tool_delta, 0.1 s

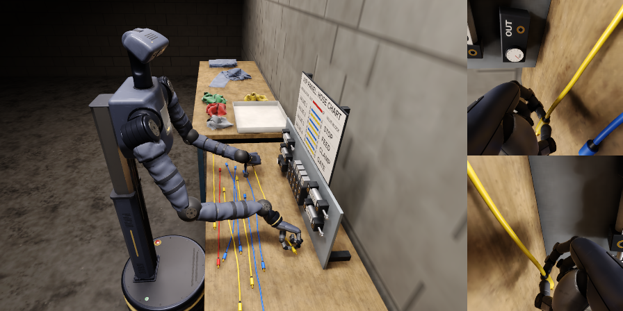R 265 949 738, 16 73 -66, 97 0 23, 2, tips 17 35 106, 20 58 108, 7 45 62, -10 43 56, -22 42 51. L 126 950 1368, -15 73 66, -98 0 -22, 2, tips 18 -34 106, 18 -58 108, 7 -45 62, -10 -43 56, -22 -42 51. Base. Camera 989, 1 54 84, 100 -1 0

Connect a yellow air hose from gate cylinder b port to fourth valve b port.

R474493463500500500498t502509495i500490494m500499500r500500500l500500500 L475508462500500500498t501490495i502510494m500501500r500500500l501501500 B500500500
